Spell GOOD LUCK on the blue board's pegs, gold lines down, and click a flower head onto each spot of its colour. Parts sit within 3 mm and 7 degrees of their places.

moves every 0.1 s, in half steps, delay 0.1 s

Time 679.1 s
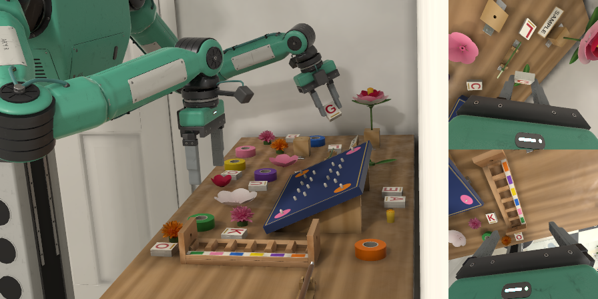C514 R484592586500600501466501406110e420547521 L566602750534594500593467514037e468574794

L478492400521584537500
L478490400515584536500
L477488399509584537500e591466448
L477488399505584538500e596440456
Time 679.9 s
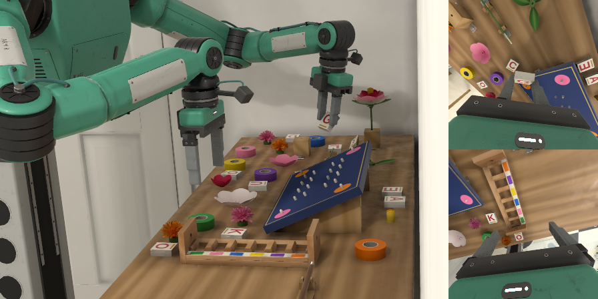C514 R484592586500600501466501406110e420547521 L556600709484598507544514411037e505556776

L482496395481574538500e571444410
L485504393478564535500e562460397
L495518403483544524500e540490398
L503534422489524513500e521514409
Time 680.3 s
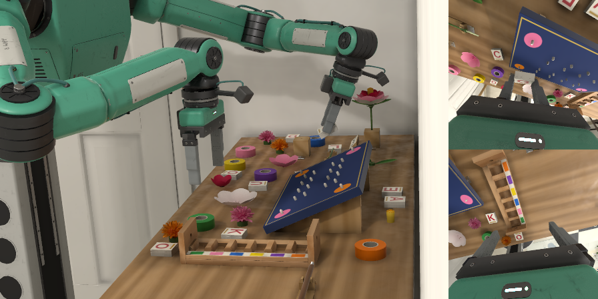C514 R484592586500600501466501406110e419547521 L553600687462592510488506401037e520545758

L509540454495510503500
L512536482
L506520498
L501506502
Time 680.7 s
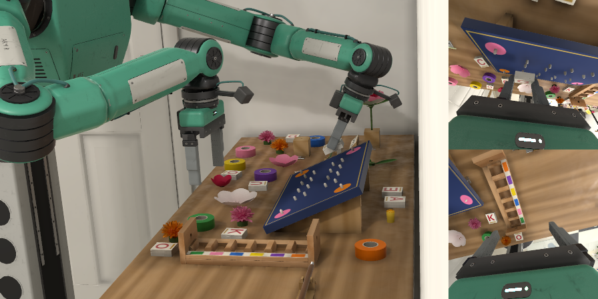C514 R484592586501600501466501406110e419547521 L555607676457590510477500403037e523547745

hold
hold
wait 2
L497498502
L498500504
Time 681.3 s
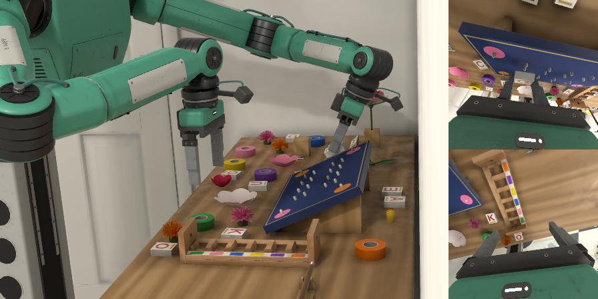C514 R484592586500600501466501406110e419547521 L555608676458590510477500403037e523548745

hold
hold
hold
L493506500502506499500
L492514499502508496500
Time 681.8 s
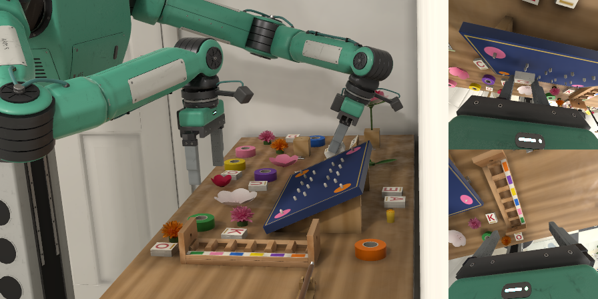C514 R484592586500600501466501406110e419547521 L555608676458590510477500403037e523548745

L493516497502506496500
L500512500
L503512500
L504510499
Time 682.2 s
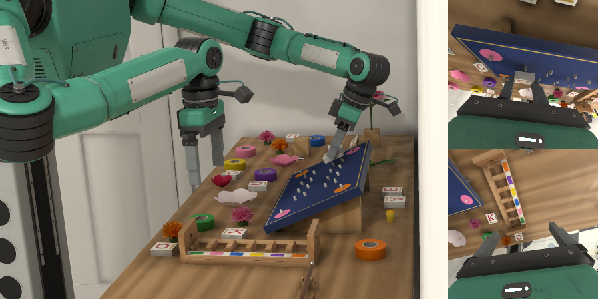C514 R484592586501600501466501406110e419547521 L554612676460591513473502404037e522549744

L503510498
L502508499
L501508502
L503506500
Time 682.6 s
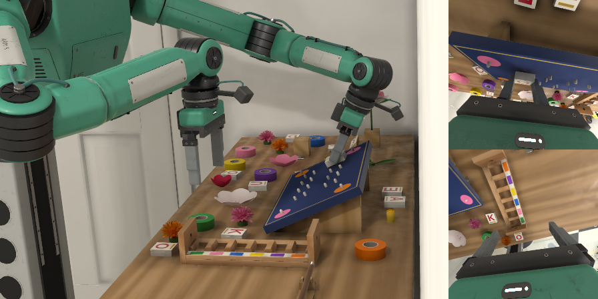C514 R484592586500600501466501406110e419547521 L556614675460591513473502404037e522550742

L501504502
hold
hold
hold
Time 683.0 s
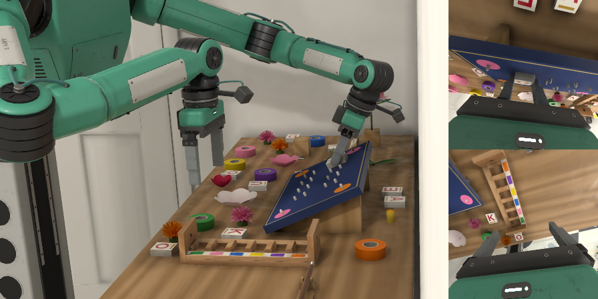C514 R484592586500600501466501406110e419547521 L556615675460591513473502404037e522550742

R500498490 L498498501500500500510
R506498474 L497496502500500500506
R513500446 L492484503
R518500426 L485470503500502500500
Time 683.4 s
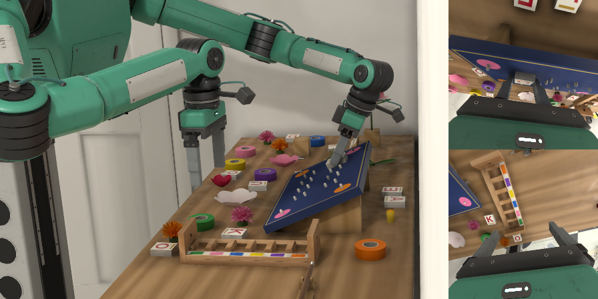C514 R485592582500600501466501406110e418546520 L556615676460591513473502404043e522550742

R520498414498500501500 L473452510500504500500
R520498417 L460442519494510499500
R515498438 L446454541488524496500e487484575
R508498463 L431476561479540495514e475488596
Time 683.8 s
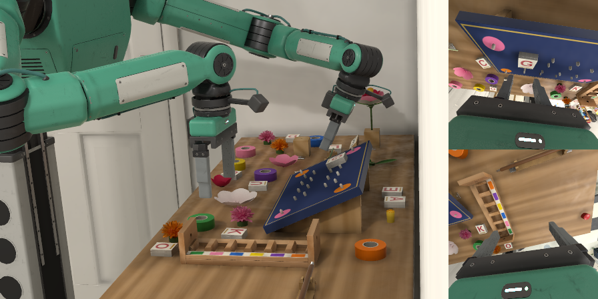C514 R490592565500600500466500406110e412542517 L550605678462591513468500405043e522548749

R503498483 L418498578474558494500e461490611
R500496497 L412510587470570492500
L411518588470576489500
L410520591473580490500
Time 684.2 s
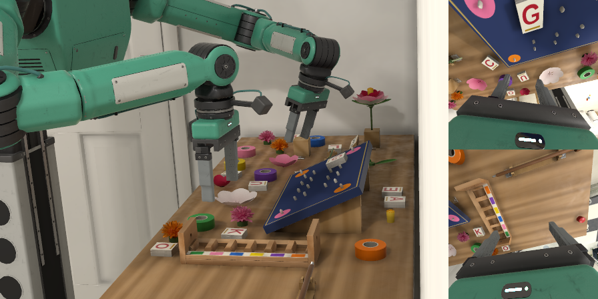C514 R490592561500600500466500406110e410541516 L533605694472596509431487429057e514545772

L412520590476580487500
L411520588479580488500
L411520588481580487500
L412520587484580484500
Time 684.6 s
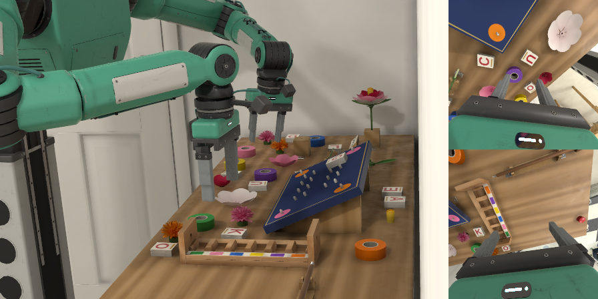C514 R491592561500600500466500406110e411541516 L514610713486599505402487482057e498539795

L415530585488576484500
L426542575492566486500
L443560558496546491500
L462570537497526495500
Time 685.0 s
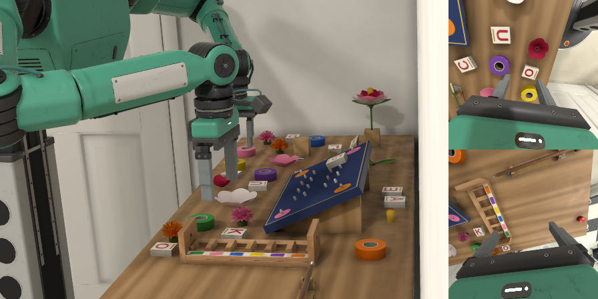C514 R490592561500600500466500406110e411541516 L498617730499600501406499533057e481527812

L481560518499512498500
L491542509
L496520501
L497506500
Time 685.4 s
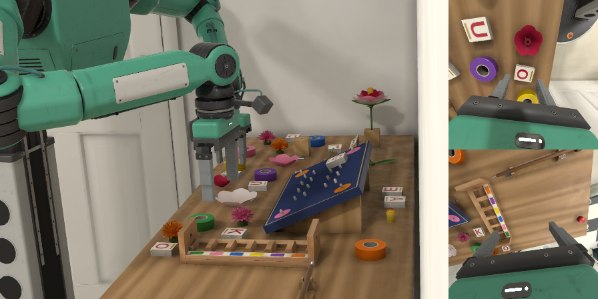C514 R491592561500600500466500406110e411541516 L494629733500600500409500541057e479528813

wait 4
R497498500
hold
hold
R497498500
hold
hold
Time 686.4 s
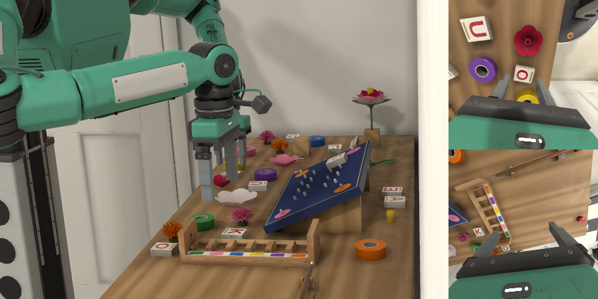C514 R490592561500600500466500406110e411541516 L494629733500600500409500541057e479529813

L496512498500502500500
L493524497500504500500
L494532499500504500500
L497532500
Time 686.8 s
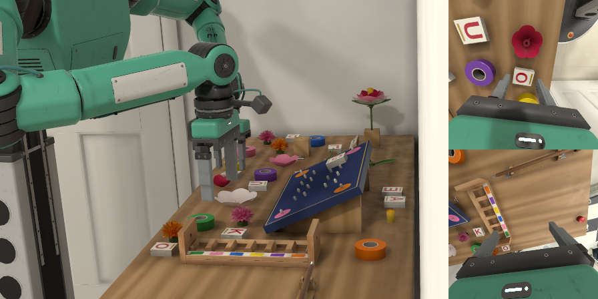C514 R490592561500600500466500406110e411541516 L494632733500600500409500542057e479530812

L499526498
L497516500500500500460e510506493
L498506501500500500460
L498500501499500498460
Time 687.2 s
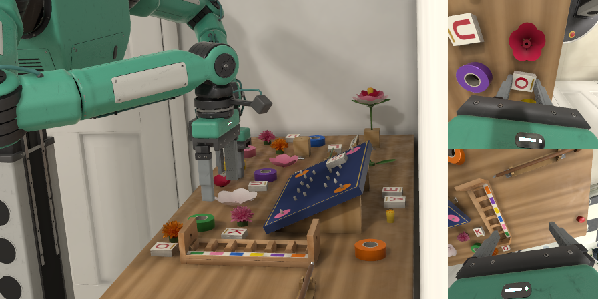C514 R490591561500600500466500406110e411541516 L494637733500600500410500543045e481533810

L498500501499500498490
L498498501500500500490
L498486501500500500490
L499466498
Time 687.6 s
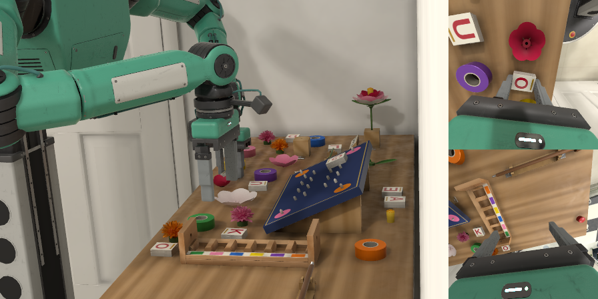C514 R490592561500600500466500406110e411541516 L494637733500600500410500543045e481533810

L503436493
L510410486500498497500
L529402462499496491500
L546412438496494488500
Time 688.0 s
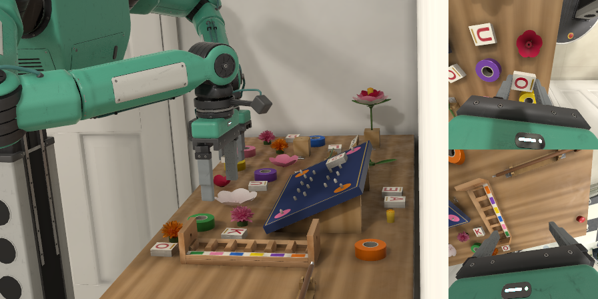C514 R490592561500600500466500406110e411541516 L496623731502600500409502542045e479528812

L565436415495494486500
L575458402496492483500
L578474396494492482500
L578478396494492482500e574554421
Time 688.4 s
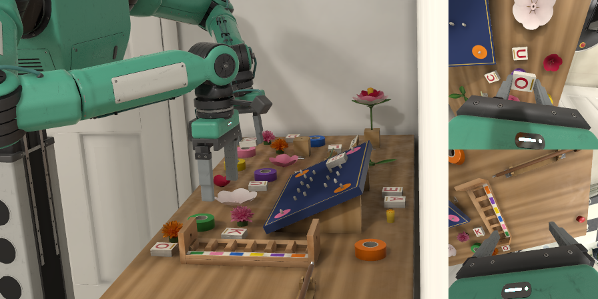C514 R490592561500600500466500406110e411541516 L510611712513599497408513537045e488533806

L579478397493492480500e570544416
L579478397493490480500
L578478396493492483500
L578478396493492483500
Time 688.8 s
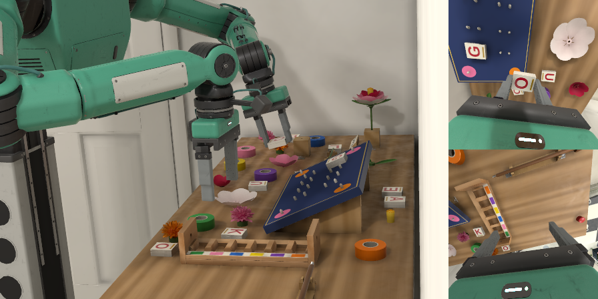C514 R490592561500600500466500406110e411540516 L527607690525597494408526530045e503544788

L579484397492492481500
L580492402492492481500
L574512418494494487500
L565530436497496492500
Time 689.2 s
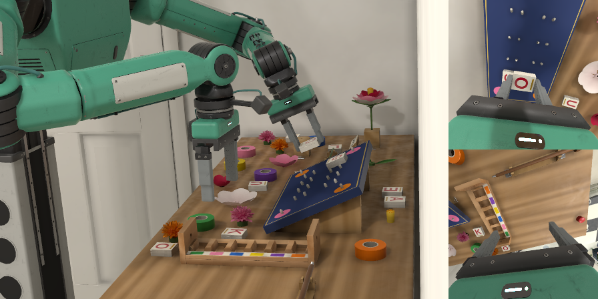C514 R490592561500600500466500406110e410541516 L544604669537592491411538524045e513550769

L543536464
L522532487e505508479
L506520501499502498500
L501506504
